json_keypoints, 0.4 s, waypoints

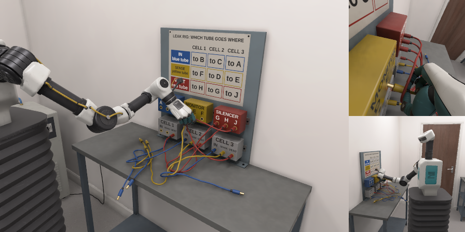R 505 -606 168, 40 -14 -91, -43 -90 -5, 0, tips 16 37 106, 20 55 108, 6 45 62, -11 43 56, -22 42 51. Base. Camera -557 -994 636, 86 37 -36, 40 -91 1
{"arm": {"points": [456.9, -589.7, 277.2, 509.0, -597.2, 168.8, 500.5, -615.3, 167.8], "thumb": [16.2, 36.7, 105.9], "index": [19.9, 54.9, 107.9], "middle": [6.1, 45.1, 62.3], "ring": [-10.6, 42.8, 55.9], "little": [-21.9, 41.6, 50.8]}, "base": [0.0, 0.0, 0.000]}

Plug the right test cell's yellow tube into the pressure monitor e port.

{"arm": {"points": [465.3, -591.9, 290.3, 509.5, -597.0, 178.4, 500.5, -615.7, 177.6], "thumb": [18.7, 45.0, 101.4], "index": [20.7, 45.7, 102.8], "middle": [6.1, 45.1, 62.2], "ring": [-10.2, 42.5, 55.8], "little": [-21.1, 40.7, 51.4]}, "base": [0.4, 0.6, 0.000]}
